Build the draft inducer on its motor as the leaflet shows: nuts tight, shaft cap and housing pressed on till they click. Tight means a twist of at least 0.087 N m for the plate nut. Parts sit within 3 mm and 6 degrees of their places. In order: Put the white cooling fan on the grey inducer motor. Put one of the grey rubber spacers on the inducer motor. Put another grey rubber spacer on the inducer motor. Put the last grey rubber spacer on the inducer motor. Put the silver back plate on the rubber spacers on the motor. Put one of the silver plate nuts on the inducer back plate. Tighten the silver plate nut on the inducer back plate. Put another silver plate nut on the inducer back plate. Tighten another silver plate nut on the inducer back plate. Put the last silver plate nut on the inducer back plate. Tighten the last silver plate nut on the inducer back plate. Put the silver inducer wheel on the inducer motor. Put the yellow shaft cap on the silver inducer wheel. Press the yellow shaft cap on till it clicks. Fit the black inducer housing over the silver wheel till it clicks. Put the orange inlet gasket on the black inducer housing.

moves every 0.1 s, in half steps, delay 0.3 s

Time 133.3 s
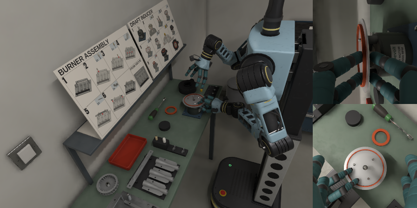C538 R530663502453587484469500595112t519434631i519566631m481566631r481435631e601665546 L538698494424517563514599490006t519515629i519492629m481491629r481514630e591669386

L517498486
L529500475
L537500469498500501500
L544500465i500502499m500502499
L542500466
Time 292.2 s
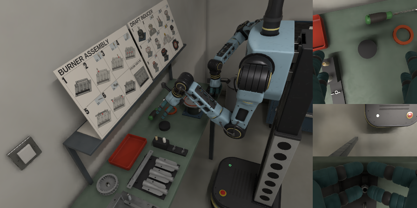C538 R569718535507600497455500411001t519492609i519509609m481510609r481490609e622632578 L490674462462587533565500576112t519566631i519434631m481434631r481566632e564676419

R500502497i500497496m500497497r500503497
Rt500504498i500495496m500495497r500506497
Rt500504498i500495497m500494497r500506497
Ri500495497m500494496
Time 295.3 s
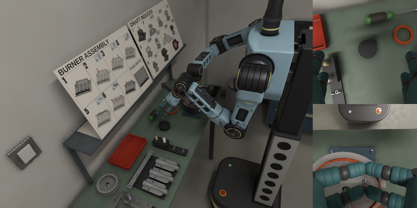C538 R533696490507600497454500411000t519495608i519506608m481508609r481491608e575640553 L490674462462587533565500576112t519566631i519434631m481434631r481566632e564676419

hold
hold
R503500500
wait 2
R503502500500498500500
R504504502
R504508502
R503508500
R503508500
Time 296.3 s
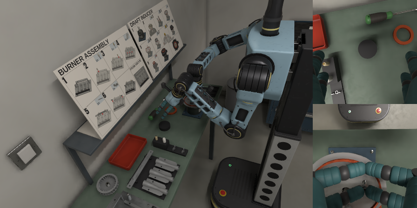C538 R533697490507600497454500411000t519495608i519506608m481508609r481491608e575640553 L490674462462587533565500576112t519566631i519434631m481434631r481566632e564676419

R502506499500508500500
R497504492500546500500
R492502489500592500500
R486500488500630500500e510526490
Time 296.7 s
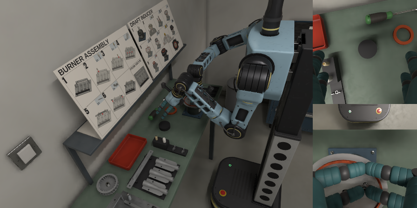C538 R533698491507600497455500411000t519495608i519506608m481508608r481491608e576640553 L490674462462587533565500576112t519566631i519434631m481434631r481566632e564676419

R482500488498648501500
R480500492498654501500
R479500498498656501500
R478500503500656500500
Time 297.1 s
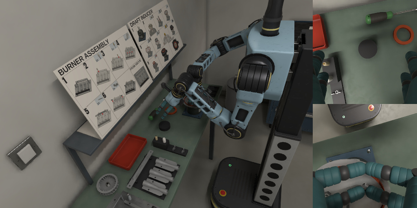C538 R532698489505600494420501441000t519495608i519506608m481509609r481492608e577644552 L490674461462587533565500576112t519566631i519434631m481434631r481566632e564676419

R480500509500656500500
R482500513501656502500e519532482
R484500516501648502500e519530482
R492500513501610502500e512522486
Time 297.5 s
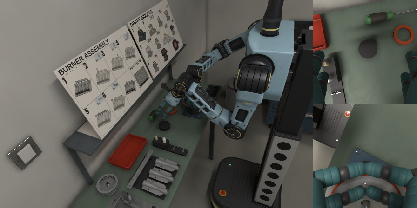C538 R528698488499600492402501519000t519495608i519506608m481509609r481492608e579650549 L490674461462587533565500576112t519566631i519434631m481434631r481566632e564676419

Ri500494497m500493496
R503498500501528502500r500503499
hold
hold
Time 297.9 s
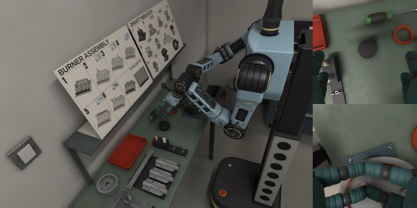C538 R525698490494600495440501580000t519495608i519506608m481508608r481495606e582653546 L490674462462587533566500576112t519566631i519434631m481434631r481566632e564676419

Rt500504498i500494496
R502500496
R502500496498496501500t500501499i500497498m500496497r500500499
R504502495498486501500t500496500i500503500m500501499r500495502
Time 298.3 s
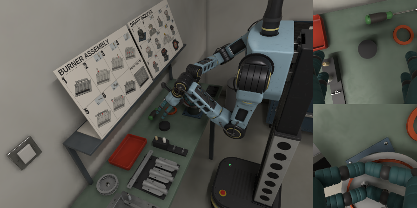C538 R525698491494600496446500584000t519495608i519506609m481508609r481496607e582654546 L490674462462587533565500576112t519566631i519434631m481434631r481566632e564676419

R509502491500450500500t500493500i500507500m500505500r500492502
R512502486500410500500t500493500m500505500
R518500487500376500500m500505500r500493502
R521500488500358500500m500503500r500497501
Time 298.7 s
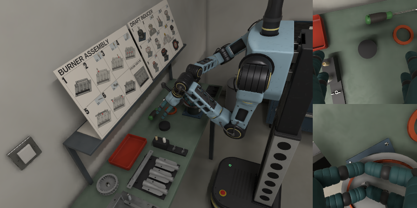C538 R525698490494600495440500580001t519491609i519508609m481509609r481493607e582653547 L490674462462587533565500576112t519566631i519434631m481434631r481566632e564676419

R524498493500350500500m500501500e482462523
R527498496500346500500e480460521
R527498503500346500500e482460520
R526500509499346498500e485462518
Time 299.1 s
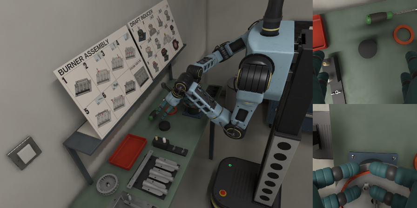C538 R528699488498600493402500522010t519487609i519513609m481514609r481487609e579649549 L490674462462587533565500576112t519566631i519434631m481434631r481566632e564676419

R524500513499346498500
R520500515500352497500
R514498512499392498500
R507498507500436500500
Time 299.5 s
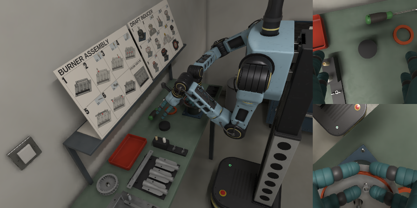C538 R532699489504600494418500442010t519486609i519513609m481514609r481487609e577643552 L490674462462587533565500576112t519566631i519434631m481434631r481566632e564676419

hold
hold
hold
hold
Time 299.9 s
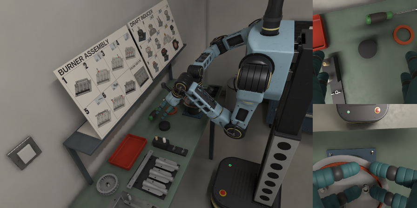C538 R533699490507600496454500411010t519486609i519513609m481514609r481487609e576640554 L490674462462587533565500576112t519566631i519434631m481434631r481566632e564676419

R502500499500502500500t500505500i500495500m500495500r500505500
R502500499500504500500
R502500499500506500500
R500498497500514500500t500505500i500495500m500495500r500505500
R498498494500548500500t500505500i500495500m500501500r500499500
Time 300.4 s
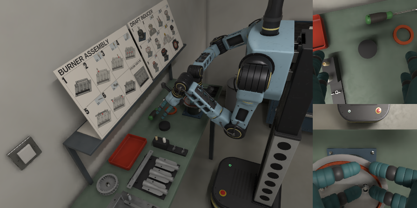C538 R533699490507600496454500411004t519490609i519510609m481511609r481490609e576640553 L490674462462587533565500576112t519566631i519434631m481434631r481566632e564676419

R492500489500588500500t500500499i500499499m500499499r500501499
R486502488500624500500t500501498i500496497m500495497r500505497
R482500488500642500500t500502497i500496496m500494496r500506496e510530486
R480500492500650500500t500504498i500495496m500493496r500507496e512530486
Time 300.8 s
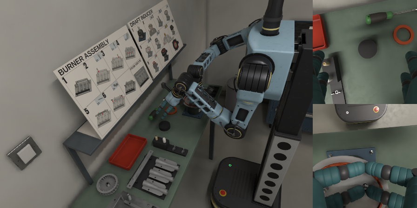C538 R533698490506600495437500422000t519494609i519507609m481510609r481492609e576642553 L490674462462587533565500576112t519566631i519434631m481434631r481566632e564676419

R478500496500654500500i500495496m500492495e514530485
R477500502498654501500t500504498m500491495r500508495e516532484
R479500508498656501500i500494496m500491494r500508494
R482502513500654503500t500504497i500493495m500490493r500509493
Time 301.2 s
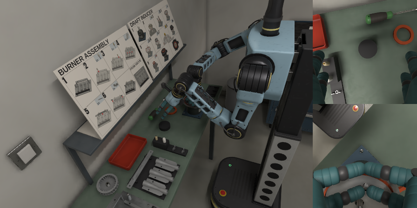C538 R529698488501600493401500489000t519494608i519506608m481510609r481492609e578646550 L490674461462587533565500576112t519566631i519434631m481434631r481566632e564676419

R484502516500648500500r500510493
R492502513501608502500i500492494m500489492
R496500508501564502500t500505496m500489492r500510492
Ri500492494m500488492r500511492
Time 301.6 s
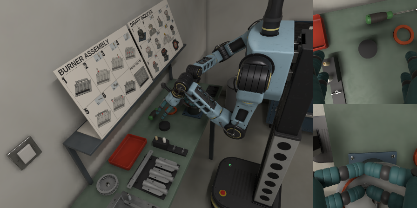C538 R525698489495600494425500566000t519494608i519505608m481509609r481492609e581652547 L490674461462587533565500576112t519566631i519434631m481434631r481566632e564676419

Ri500491493m500488491r500511491
Rr500512491
hold
R504502499498498501500
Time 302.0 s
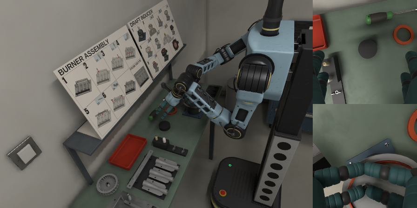C538 R524698490494600496446500584000t519494608i519505608m481509609r481492609e582654546 L490674461462587533565500576112t519566631i519434631m481434631r481566632e564676419

R504502499498496501500t500502497i500495495m500491493r500508493
R506502498500486500500t500497500i500502499m500498497r500500497
R510502493500450500500t500493502i500507502m500503500r500495500
R515502490500410500500i500508502m500504500r500494500
R521500488500376500500m500505501e484468523
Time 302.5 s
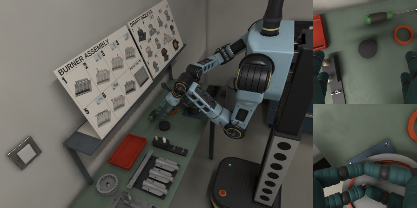C538 R525698490493600496444500583000t519493607i519505607m481509609r481492609e582654546 L490674462462587533565500576112t519566631i519434631m481434631r481566632e564676419

R522498490500358500500
R524498493500350500500t500499500m500503501
R525498497499346498500
R527498503499346498500m500499500
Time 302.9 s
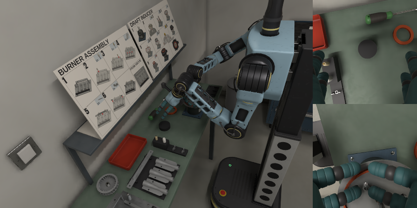C538 R527699488496600494409499541009t519487609i519513609m481513609r481487609e580650549 L490674462462587533565500576112t519566631i519434631m481434631r481566632e564676419

R525500507499346498500m500499500
R524500513499346498500
R520498515500352500500
R514498512502392499500e487470509
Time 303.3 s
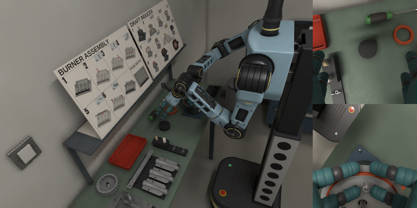C538 R531699488503600493408500460010t519487609i519513609m481514609r481486609e578645552 L490674462462587533565500576112t519566631i519434631m481434631r481566632e564676419

R507498507502436499500e489478505
hold
hold
hold
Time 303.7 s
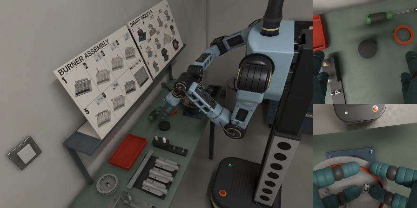C538 R533699490506600496451500413010t519487609i519513609m481513609r481486609e576640553 L490674462462587533565500576112t519566631i519434631m481434631r481566632e564676419

hold
R502500499500502500500t500505500i500495500m500495500r500505500
R502500499500504500500
R502500499500506500500t500505500i500495500m500495500
R500500497500514500500t500505500i500495500r500505500
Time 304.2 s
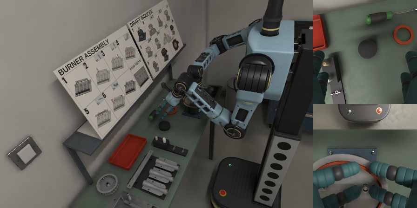C538 R533699491507600497455500411009t519488609i519513609m481513609r481487609e575640553 L490674462462587533565500576112t519566631i519434631m481434631r481566632e564676419

R498500494500548500500t500505500i500495500m500501500r500505500
R493500490500588500500t500501499i500499499m500499499r500501499
R488500486498624501500t500501497i500497496m500495497r500503497
R482502485498642501500t500501497i500496496r500503497
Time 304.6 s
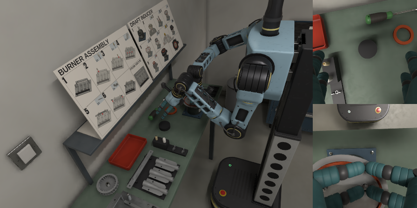C538 R533698490507600496448500415000t519494610i519507610m481509609r481492609e575640553 L490674461462587533565500576112t519566631i519434631m481434631r481566632e564676419

R479500490500652500500t500504498i500494496m500492496r500505497
R478500496500654500500t500504498i500494497m500492496r500506496
R478500500500656500500t500504498m500491495r500507496e516532484
R480502507500656503500t500504497i500493496m500491494r500508495e516530484
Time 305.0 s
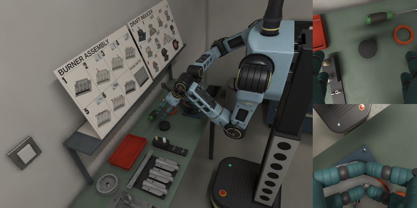C538 R530698488503600493405500468000t519494608i519506608m481509609r481492609e577645551 L490674461462587533565500576112t519566631i519434631m481434631r481566632e564676419

R481502511500656503500i500493495m500490494r500508494
R486502515501648502500t500505496i500492494m500490493r500509493
R492502513498610501500m500489492
R499502508500566500500t500506496r500510493
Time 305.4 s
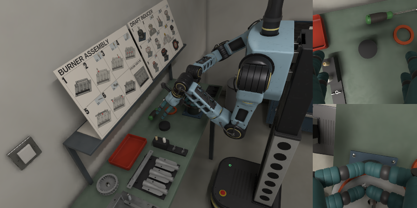C538 R526698488497600493413500549000t519494608i519506608m481509609r481492609e580650548 L490674461462587533565500576112t519566631i519434631m481434631r481566632e564676419

Rt500506496i500491493m500488491r500510492
R504502502r500511492
Rt500506495i500490492m500487490r500511491
hold
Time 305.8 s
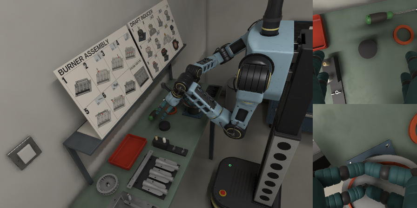C538 R524698490494600495445501583000t519495608i519505608m481509609r481492609e581653546 L490674461462587533565500576112t519566631i519434631m481434631r481566632e564676419

hold
R506502501500496503500t500503497i500494495m500490493r500508494
R506502498500486503500t500498500i500501499m500497497r500501498
R511502495501450502500t500494501i500506501m500502499r500497500
R516502491500410500500m500503500r500496500
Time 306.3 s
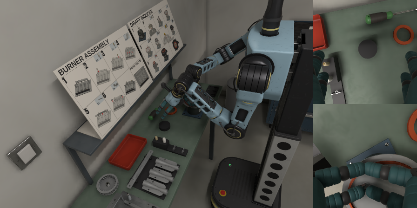C538 R524698490494600496446500584000t519495608i519505608m481509609r481492609e581653546 L490674461462587533565500576112t519566631i519434631m481434631r481566632e564676419

R521500488500376500500r500495500
R524500488500358500500m500503501r500497501e482464523
R526500492500350500500r500499500
R527500496499346498500
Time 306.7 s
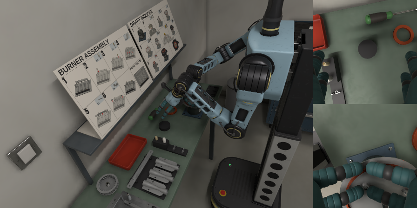C538 R526699489495600494419500558005t519489609i519510609m481511609r481489609e581651548 L490674462462587533565500576112t519566631i519434631m481434631r481566632e564676419

R527500503499346498500
R525498507499346498500
R524498513500346500500
R520498515502352499500m500499500
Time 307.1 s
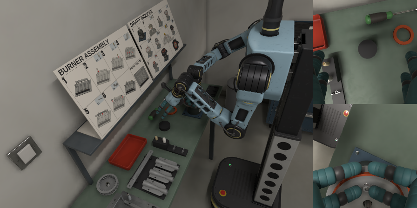C538 R530699488501600493402500480006t519489609i519511609m481513609r481488609e578646551 L490674462462587533565500576112t519566631i519434631m481434631r481566632e564676419

R514498512502392499500
R507498507500436497500
R504500502499474498500
hold
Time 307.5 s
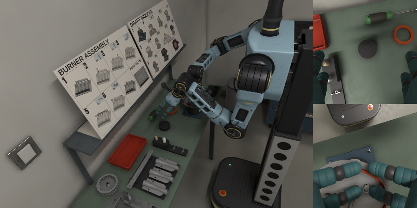C538 R533699490506600496445500417006t519489609i519511609m481512609r481488609e576641553 L490674462462587533565500576112t519566631i519434631m481434631r481566632e564676419

hold
hold
R502498499500504500500t500505500i500495500m500495500r500505500
R500498497500514500500
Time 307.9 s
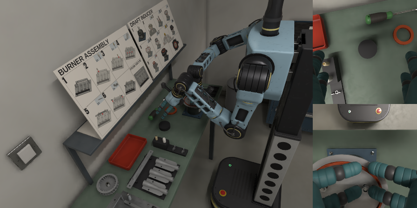C538 R534699490507600496455500411006t519489609i519511609m481512609r481488609e576640553 L490674462462587533565500576112t519566631i519434631m481434631r481566632e564676419

R495500493500550500500t500505500i500495500m500495500r500505500e500504497
R492500489500590500500t500504500i500496500m500501500r500505500
R486502488500624500500t500501499i500497498m500497498r500503498
R482502488500644500500t500502497i500495496m500494496r500505496
R479502490500652500500t500502497i500495495
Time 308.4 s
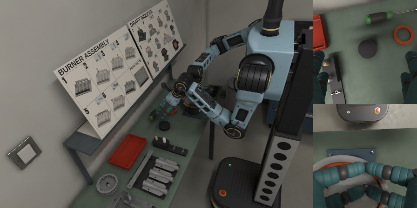C538 R533698490507600495444500417000t519493609i519507609m481509609r481492609e576641553 L490674461462587533565500576112t519566631i519434631m481434631r481566632e564676419

R478502496500656500500t500504497i500493495m500491495r500507495
R477502502500656500500t500505498m500491495
R479502508500656500500t500505497i500493495m500490494r500508494
R482502513501656502500i500493495r500509494e517532483
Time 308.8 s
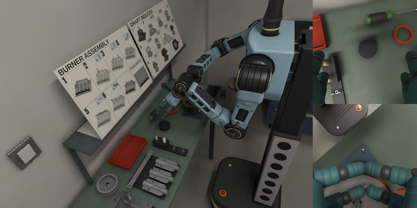C538 R530699488502600493403500478000t519494608i519506608m481509609r481492609e578646551 L490674461462587533565500576112t519566631i519434631m481434631r481566632e564676419

R484502516501650502500t500505496i500492494m500489493r500509493e517530483
R490502514500610503500i500491493m500489492r500510492
R497502510500566503500t500506496m500488492
R503502505i500490493m500488491r500511492
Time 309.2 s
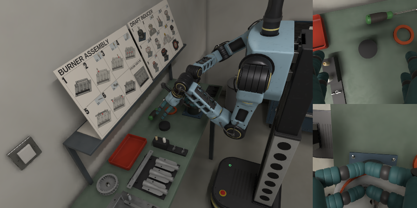C538 R526698488496600494418500557000t519495608i519506608m481509610r481492609e580651547 L490674461462587533565500576112t519566631i519434631m481434631r481566632e564676419

Rt500506495i500490492m500487490r500512491
Rr500512490
hold
hold
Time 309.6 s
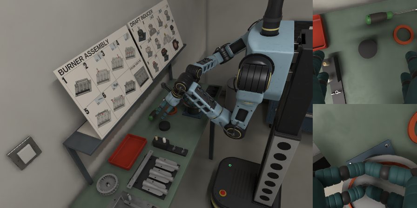C538 R524698490493600496445500584000t519495608i519505608m481509610r481492609e581653546 L490674461462587533565500576112t519566631i519434631m481434631r481566632e564676419

R506502501500496500500t500503497i500493494m500490493r500508493
R507502500500486500500t500498500i500500498m500497497r500502497
R512502496500450500500t500494501i500505500m500502499r500497499
R518502490500410500500i500506501m500503500r500496500
R521500488500376500500t500496501m500503500r500496500
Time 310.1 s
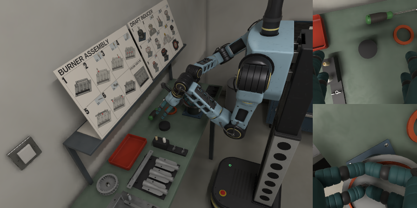C538 R524698490493600496444500583000t519494608i519506608m481509609r481492609e581653546 L490674461462587533565500576112t519566631i519434631m481434631r481566632e564676419

R524500488500358500500m500503501
R524500493499350498500r500499500e482462520
R525500497499346498500e482460520
R527500503499346498500e482460520
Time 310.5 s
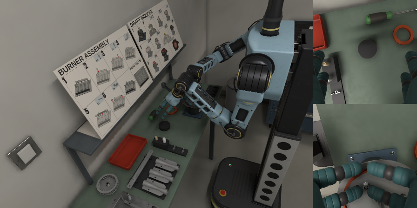C538 R527699488496600493409499541006t519489609i519511609m481511609r481489609e580650549 L490674462462587533566500576112t519566631i519434631m481434631r481566632e564676419

R525498507499346498500
R524498513500346500500m500499500
R520498515500354500500
R514500512500392500500
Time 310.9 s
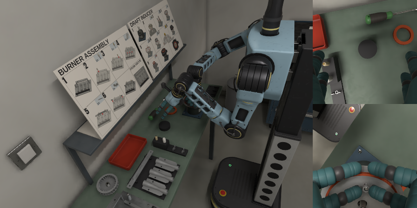C538 R531699488503600493408500460006t519489609i519511609m481513609r481488609e577644552 L490674462462587533565500576112t519566631i519434631m481434631r481566632e564676419

R509500509500436497500
hold
R503498500
hold
